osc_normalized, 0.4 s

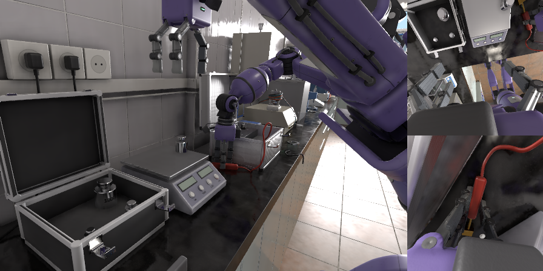R 567 -129 27, 0 0 -100, -43 90 0, 23. L 514 215 383, 0 0 -100, 0 -100 0, 128. Camera 179 680 390, 50 -83 -27, -85 -52 4

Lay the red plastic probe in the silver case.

[0.000, -0.001, 0.326, 0.000, 0.000, 0.000, 0.81, 0.000, 0.000, 0.000, 0.000, 0.000, 0.000, -1.00]
